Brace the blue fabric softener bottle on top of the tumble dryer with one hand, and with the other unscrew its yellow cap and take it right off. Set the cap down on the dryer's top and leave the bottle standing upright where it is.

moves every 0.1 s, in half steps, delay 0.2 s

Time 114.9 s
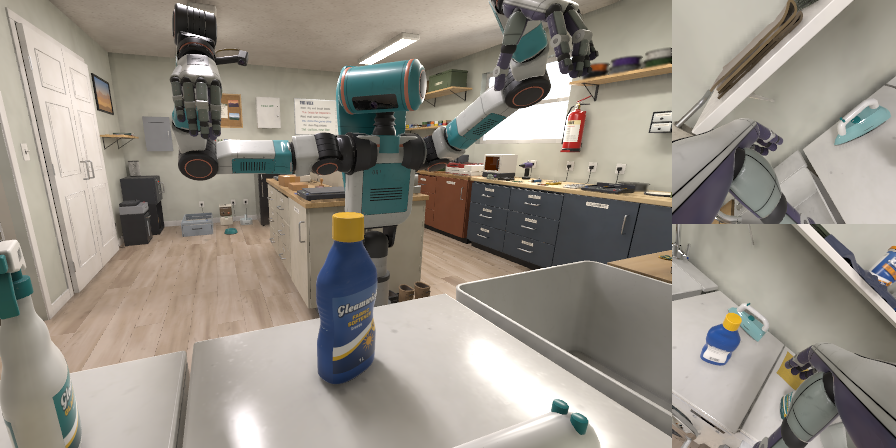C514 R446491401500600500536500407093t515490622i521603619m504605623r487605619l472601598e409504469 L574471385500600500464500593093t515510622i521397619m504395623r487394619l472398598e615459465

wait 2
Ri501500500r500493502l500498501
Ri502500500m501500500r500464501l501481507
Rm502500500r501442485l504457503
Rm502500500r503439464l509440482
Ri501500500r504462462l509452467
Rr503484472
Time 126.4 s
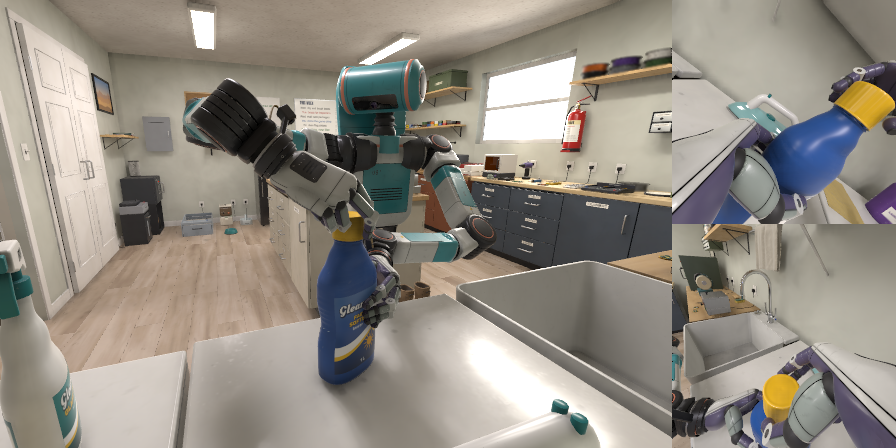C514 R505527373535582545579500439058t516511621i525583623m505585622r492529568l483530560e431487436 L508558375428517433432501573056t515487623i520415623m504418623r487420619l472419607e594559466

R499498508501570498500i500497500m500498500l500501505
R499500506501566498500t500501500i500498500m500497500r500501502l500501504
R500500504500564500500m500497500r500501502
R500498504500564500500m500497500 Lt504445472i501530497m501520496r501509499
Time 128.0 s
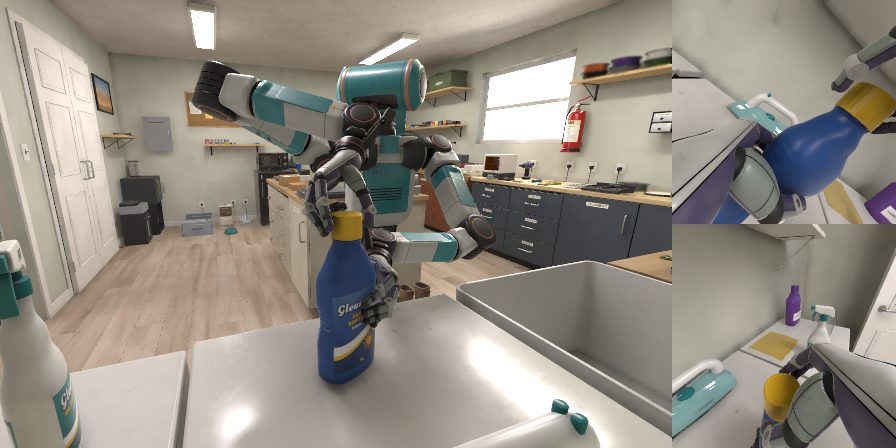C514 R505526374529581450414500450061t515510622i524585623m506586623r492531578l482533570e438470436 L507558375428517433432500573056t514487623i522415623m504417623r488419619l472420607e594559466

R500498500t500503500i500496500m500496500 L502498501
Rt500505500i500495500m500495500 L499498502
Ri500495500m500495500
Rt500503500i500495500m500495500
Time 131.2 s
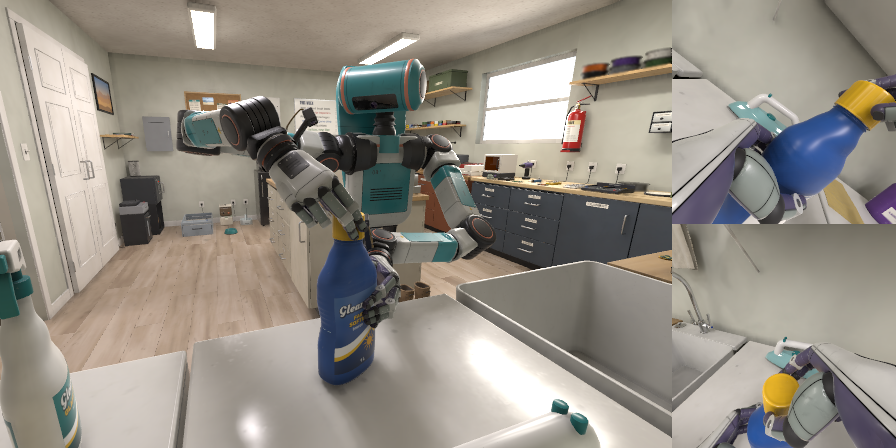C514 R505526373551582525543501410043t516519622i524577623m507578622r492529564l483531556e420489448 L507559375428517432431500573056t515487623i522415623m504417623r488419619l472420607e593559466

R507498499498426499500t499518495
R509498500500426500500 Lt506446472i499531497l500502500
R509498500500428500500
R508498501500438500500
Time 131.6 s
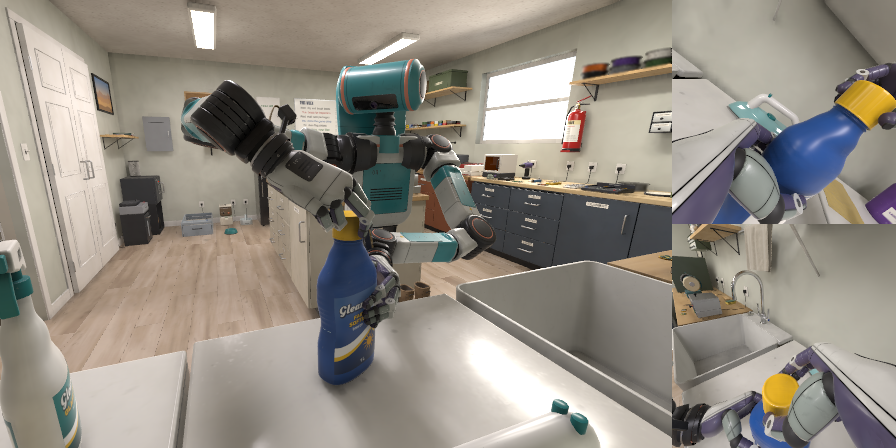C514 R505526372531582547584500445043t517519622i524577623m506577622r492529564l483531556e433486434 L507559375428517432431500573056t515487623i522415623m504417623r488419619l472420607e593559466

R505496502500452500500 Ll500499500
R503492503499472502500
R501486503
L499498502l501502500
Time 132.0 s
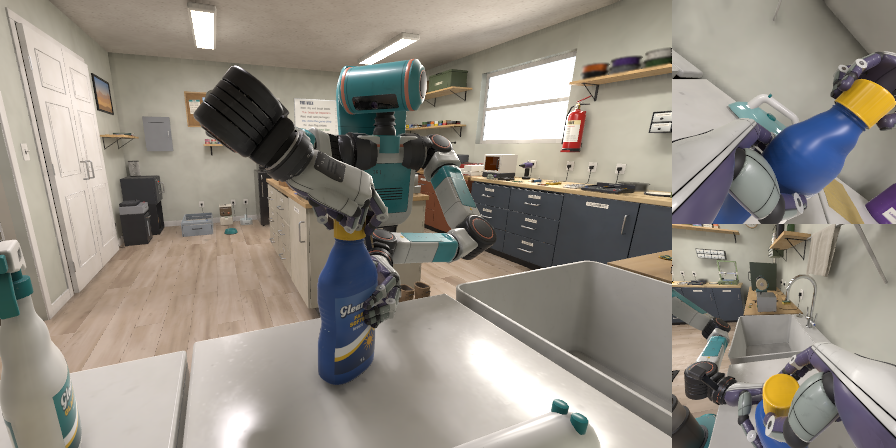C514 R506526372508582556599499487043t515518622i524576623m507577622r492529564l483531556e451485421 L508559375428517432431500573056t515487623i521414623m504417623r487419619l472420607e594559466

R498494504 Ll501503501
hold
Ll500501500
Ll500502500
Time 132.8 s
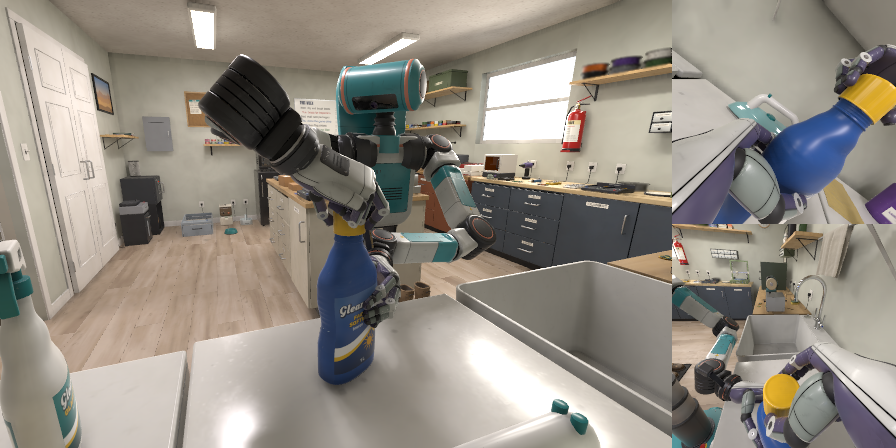C514 R506524372505582556600500492043t514519622i524576623m507577622r492529564l483531556e453484421 L508559375428517433432501573056t516487623i521414623m504417623r487419619l472420607e594559466

R499498502t502519496i499494500
hold
Ll501502500
R501490503
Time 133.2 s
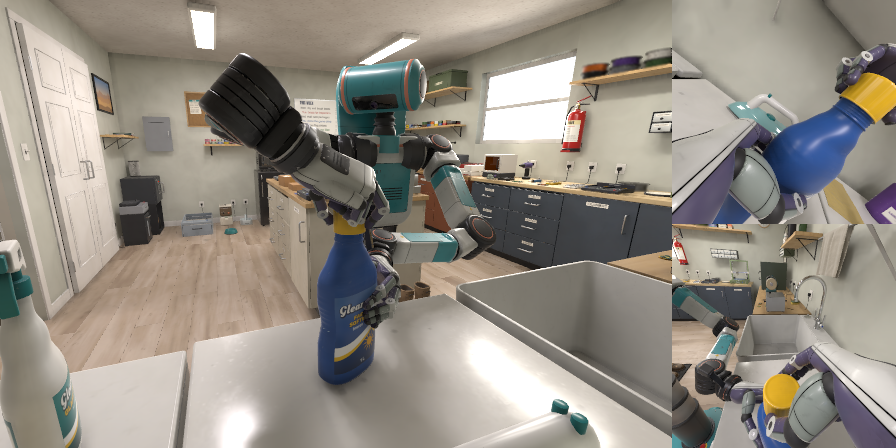C514 R506524373505582556600500492043t514519622i524577623m507578623r492529564l483531556e453484421 L508559375428517433432501573056t515487623i521414623m504417623r487419619l472419607e594559466

R501476503
R502466501 L499498502t505446472l500499500
R502458501 L502498501
R495456502t503518495i499492499
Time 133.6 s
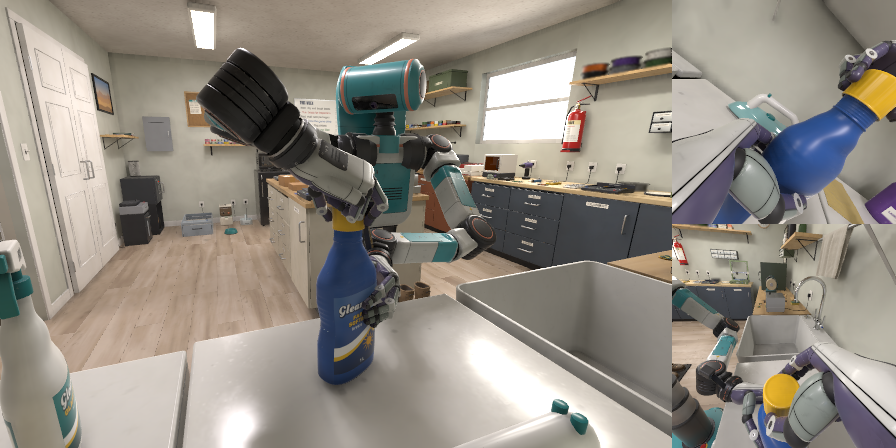C514 R505522373505582556600500492043t515519622i524577623m507578623r492529564l483531556e453483421 L507559375428517433432501573056t515487623i521415623m504417623r487419619l472420606e594559466

R480458504500504500500 Lm501521496l500501500
R463468505502514501500
R447480506503526499500
R439492508501536498500 L497498501
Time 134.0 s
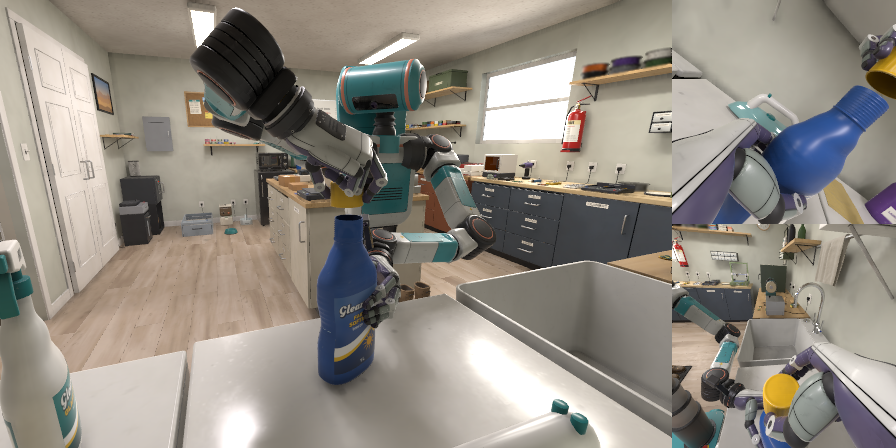C514 R504513373506583556600500490043t516519622i524577623m507578623r492529564l483531556e453480422 L508559375428517433432500573056t515487623i521415623m504417623r487419619l472419607e594559466

R439502508500538500500
R444512507500536500500 L499498502
R447522505500536500500
R451532506500538500500
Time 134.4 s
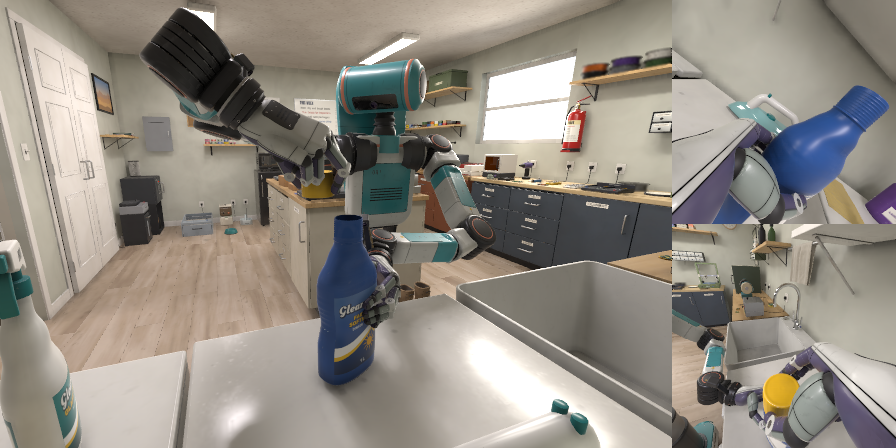C514 R492511374519582554594500467043t516519622i524577623m507578623r492529564l483531556e438481431 L507559375428517432431501573056t515487623i521414623m504417623r488419619l472419606e593559466

R457538507498538499500
R464542506498536499500
R469546506500536500500
R473550505500536500500
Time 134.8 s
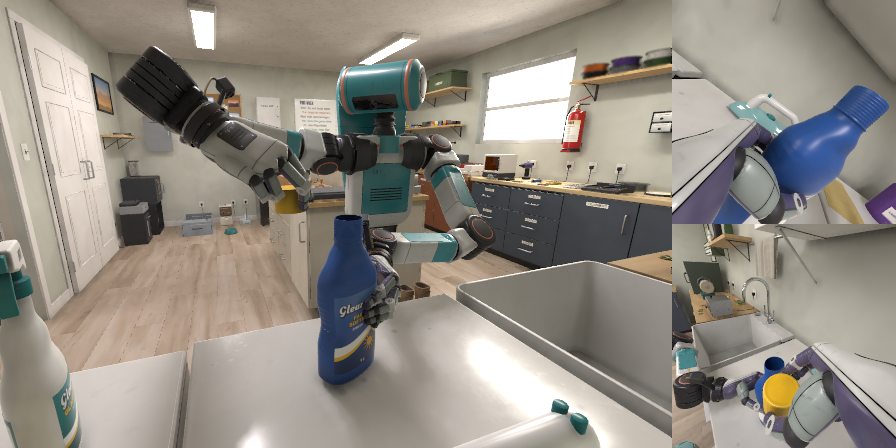C514 R482518375534582546581499442043t516519622i524577623m507578623r492529564l483531556e425488442 L507559375428517433432501573056t515487623i521414623m504417623r488419619l472419606e593559466

R478552505500536500500
R480552504500538500500
R485554504500538500500
R487554505500536500500t501518496
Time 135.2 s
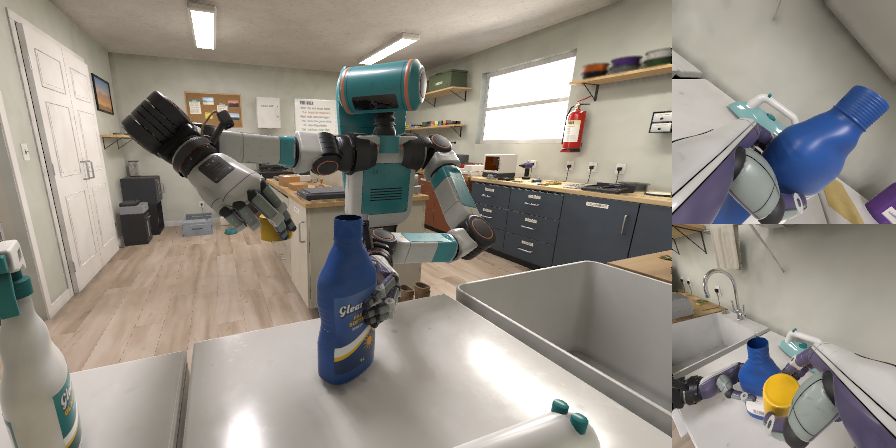C514 R476529375545582536562500422043t516519622i524577623m507578623r492529564l483531556e416498453 L507559375428517433432501573056t515487623i521414623m504417623r488419619l472419606e593559466

R490554507500536500500
R491556505500538500500
R494556504500538500500e488530541
R496556505499536502500e491528540
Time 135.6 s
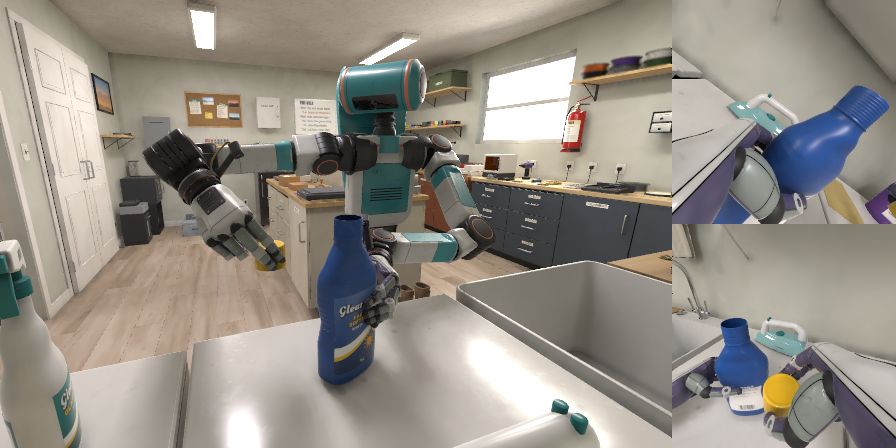C514 R474541375553582522538500408043t516519622i524577623m507578623r492529564l483531556e411509464 L507559375428517433432501573056t515487623i521414623m504417623r488419619l472419606e593559466

R496556505499536502500e493530534
R496554505498538499500e497534531
R498558505500538500500e498532528
R501560503498532499500
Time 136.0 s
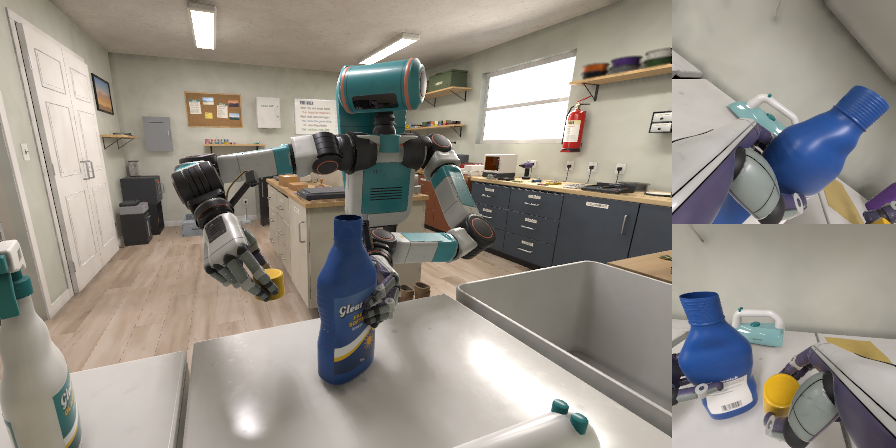C514 R473553375557582506511500401043t516519622i524577623m507578623r492529564l483531556e409516472 L507559375428517433432501573056t515487623i521414623m504417623r488419619l472419606e593559466

R500576504500526500500
R498582504500518500500
R499574502
R500556500
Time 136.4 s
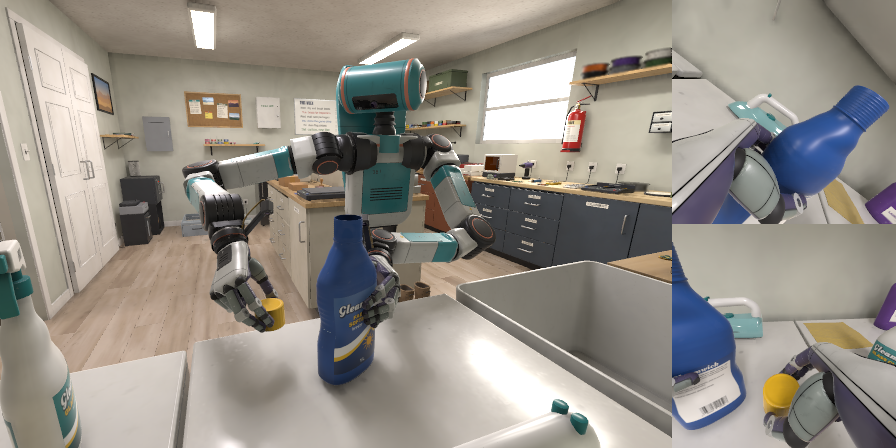C514 R472568375557582492487500401043t516519622i524577623m507578623r492529564l483531556e409521476 L507559375428517433432500573056t515487623i521414623m504417623r488419619l472419606e593559466

R499538502
R498526499e501492489
R498520499
R499514502
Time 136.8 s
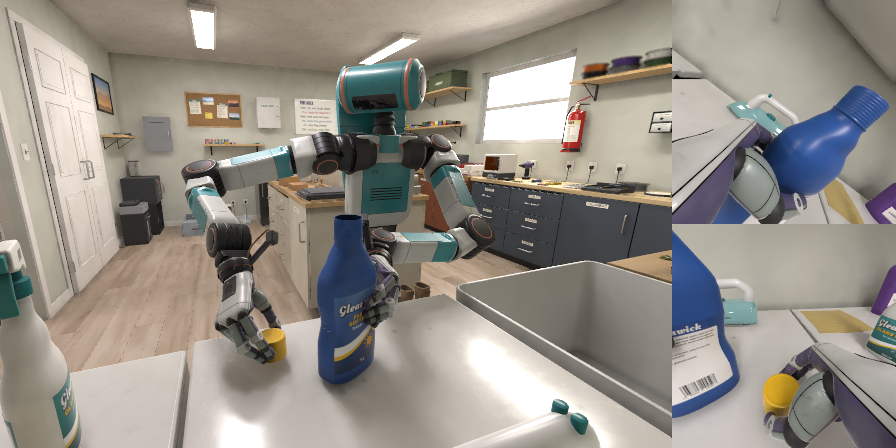C514 R473582376557582490483499401043t516519622i524577623m507578623r492529564l483531556e409520473 L507559375428517433432500573056t515487623i521414623m504417623r488419619l472419606e593559466

hold
R499500502
hold
hold
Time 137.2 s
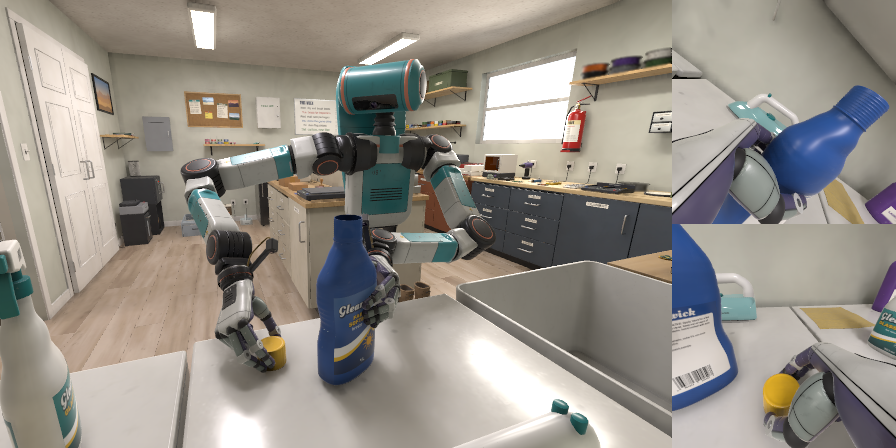C514 R472584375557582490483499401043t516519622i524577623m507578623r492529564l483531556e409520472 L507559375428517433432500573056t515487623i521414623m504417623r488419619l472419606e593559466

hold
hold
R502500501
hold
hold
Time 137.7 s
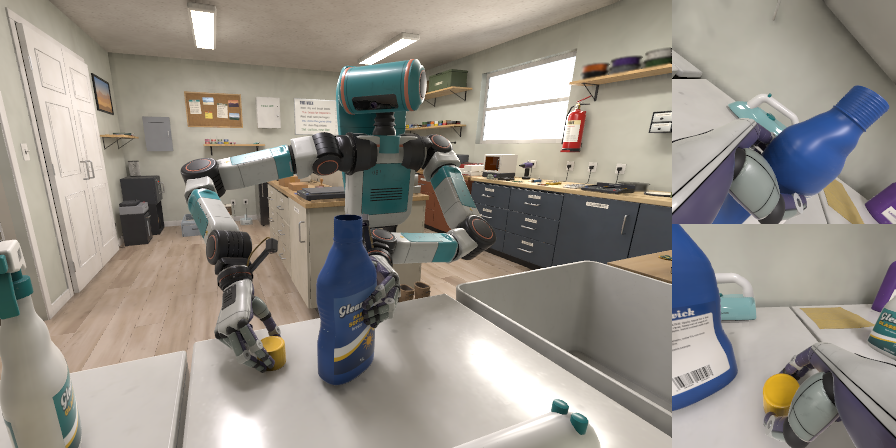C514 R472584375557582490483499401043t516519622i524577623m507578623r492529564l483531556e409520472 L507559375428517433432500573056t515487623i521414623m504417623r488419619l472419606e593559466

Rt500518496m499492499
hold
Rt500513497i500495499m500494499 Lt502456482i499524499m500516497r501507500l501502501
Rt500505499i500498500m500498499 Lt500483497i500508500m500505499r500502500l500501500
Rt501500500i500501500m501500500r500500499 Lt500501500i500499500m500499500r500499500l500499500
Rt500499500m500501500r500500501 Ll500498499
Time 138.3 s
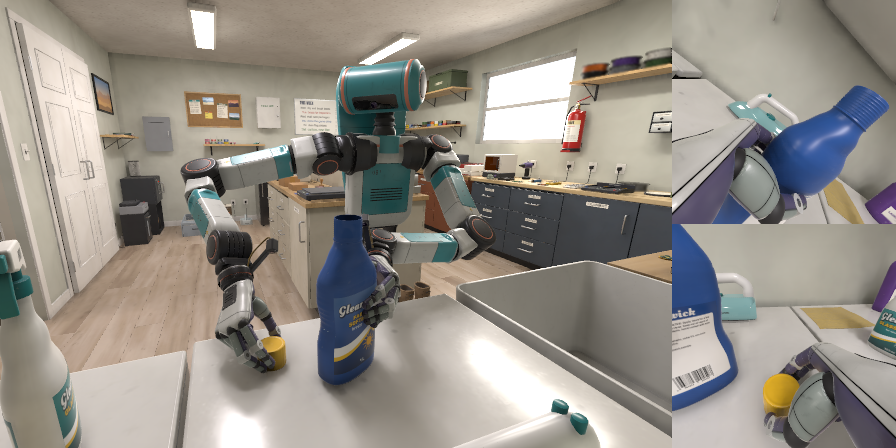C514 R472584375557582490483499401044t515519622i524577623m506578623r492529564l483531556e409520472 L507559375428517433432500573057t515487623i521414623m504417623r488419620l473419607e593559466

Rt500499500r499500500 Li500499500m500499500r500499500
Rt500499500i500501500m500501500r500500499 Lt500499500m500499500r500499500
Rt500497500i500503500m500503500r500500499 Lt501501499i500498500m500497500r500497500l500497499
Rt500492500i500507500m500506500r500500503l500499504 Lt501504499i500494499m500494500r500494500l500495498
Rt500490500i500509500m500509500r499501507l500500504 Lt501508499i500489498m500492500r500491500l500492497
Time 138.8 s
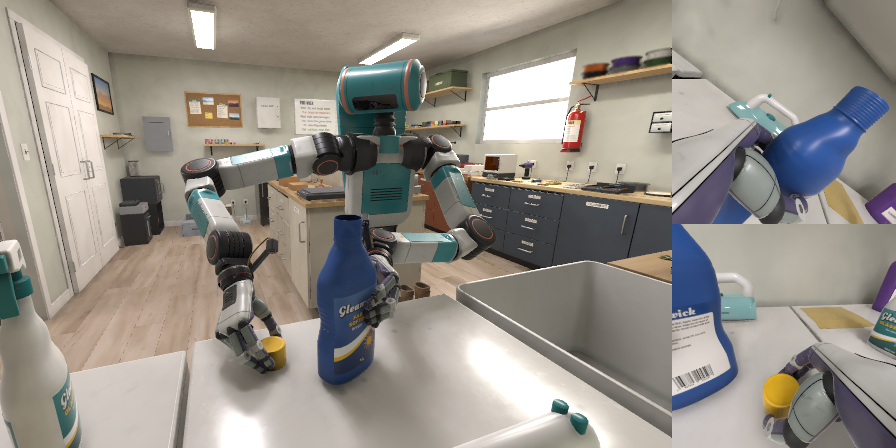C514 R472584375557582490483499401048t516516622i524579623m506580623r492529564l483531557e409520472 L507558375428517433432500573062t515490623i521411623m504415623r487417620l473418606e593559466

Ri500507500r499501505l500500509 Lt500510500i500488497m500490500r500489500l500491497
Rt499496500r500500503l500500505 Lt499509499i500491497m500490499r500489500l499491497
Rr500501503l500500506 Lt499508500m500489500l499492496
Rr500501503l500500505 Lt500509500m500492500r500492500l499492496
